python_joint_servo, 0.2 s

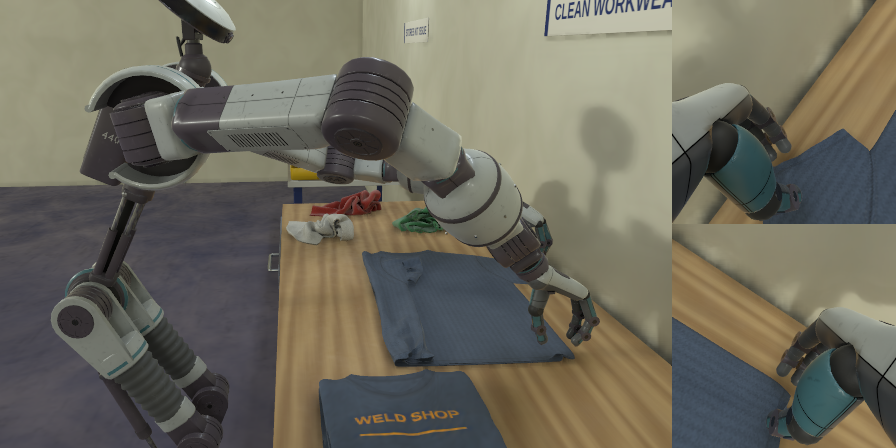R joints -53 141 42 86 52 -29 80, 873 -290 849, 5 0 -100, 100 0 5, 44, tips 20 26 153, 30 90 155, 5 89 155. L joints 87 27 -58 56 66 -52 -10, 981 175 857, 4 -2 -100, -86 50 -4, 42, tips 21 -27 153, 30 -89 154, 6 -89 154. Torso joints 468. Base. Camera 340 -1344 1417, 7 96 -29, 100 -7 0
right.servo_j([-0.919, 2.454, 0.726, 1.508, 0.912, -0.499, 1.400])
right.gripper.move(0.044)
right.move_thumb(0.020, 0.026, 0.153)
right.move_index(0.030, 0.090, 0.155)
right.move_middle(0.005, 0.089, 0.155)
left.servo_j([1.519, 0.465, -1.021, 0.984, 1.157, -0.903, -0.171])
left.gripper.move(0.042)
left.move_thumb(0.021, -0.027, 0.153)
left.move_index(0.030, -0.089, 0.154)
left.move_middle(0.006, -0.089, 0.154)
torso.move(0.468)
base.move(0.000, 0.000, 0.000)

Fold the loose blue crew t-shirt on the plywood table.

right.servo_j([-0.920, 2.466, 0.718, 1.494, 0.949, -0.488, 1.379])
right.move_thumb(0.021, 0.026, 0.153)
left.servo_j([1.519, 0.450, -1.016, 0.940, 1.190, -0.906, -0.248])
left.gripper.move(0.043)
left.move_middle(0.005, -0.090, 0.154)
